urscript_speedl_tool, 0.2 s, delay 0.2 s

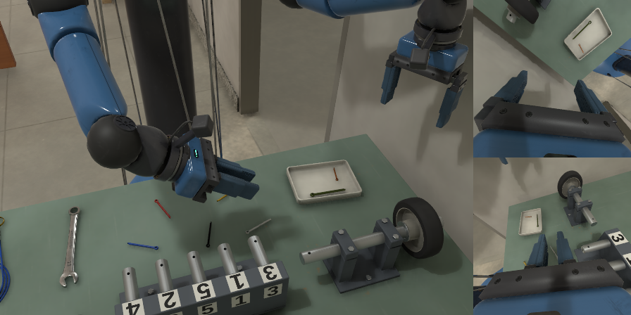R 12 530 515, 83 53 15, 17 0 -99, 22. L 307 471 643, 0 100 -3, -72 2 69, 94. Camera 661, -1 68 74, 100 1 0

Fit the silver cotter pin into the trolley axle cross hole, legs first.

speedl(in_tool([-0.090, -0.001, 0.056, 0.00, 0.00, 0.00]), a=5) # right
rq_move(197) # right
speedl(in_tool([-0.004, 0.004, 0.108, 0.00, 0.00, 0.00]), a=5) # left
rq_move(0) # left
